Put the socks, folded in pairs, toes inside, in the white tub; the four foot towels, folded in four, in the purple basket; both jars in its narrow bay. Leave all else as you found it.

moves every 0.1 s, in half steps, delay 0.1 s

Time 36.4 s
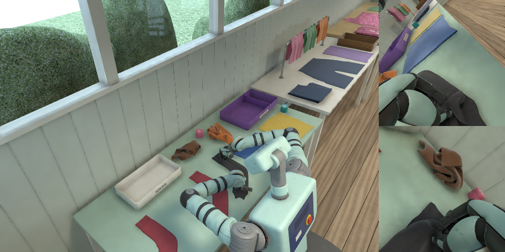C536 R541810582496600504429495570000t515539602i518550605m504546604e632752561 L560810517500600500459500409000t515461602i519451606m505455604e488754456

L499508498
R501502498
hold
L499500498
Ri498473486 Lt504467477i497528484
R498500501t502523486i498478490m500491495 L498500494t502475485i497523489m499508495
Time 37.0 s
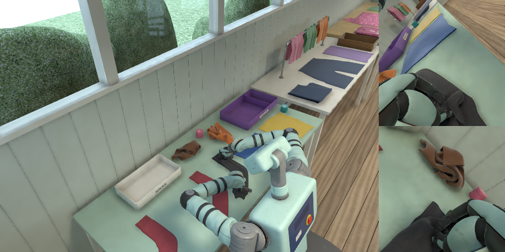C536 R540812582496600504429494570000t515540602i518550605m504546604e632753561 L559812517500600500459500409000t515461602i519451606m505455604e488756456

R497500503t499505498i499491497m500499499 L498500492t499493497i498511496m499502499
R495500503t498490502i500501500m500505501 L498500492t498510502i499499500m498494501
R495500503t498489503i499500500m500504501 L500500492i499501500m499496501
R495498503t498483502i500506500m500509501 L500500492t498516501i499495499m499491500
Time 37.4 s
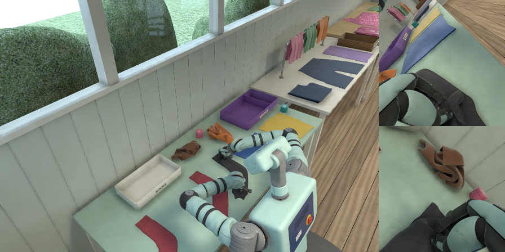C536 R540812583496600504429495570001t514535603i518550605m504549605e631753561 L559812516500600500459500409001t514465603i518450606m504452605e487755456

R495498503t498488501i500503500m500504500 L499498490t499508501i499498499m500497500
R495498503t499488500i500507500m500507500 L499498490t499508500i499493499m500494500
R495498503t500498500i500502500m500502500 L498500492t500502500i500497500m500498500
R495498503t501496500i500507500m500506500 L498500492t500506500i500493500m500493500
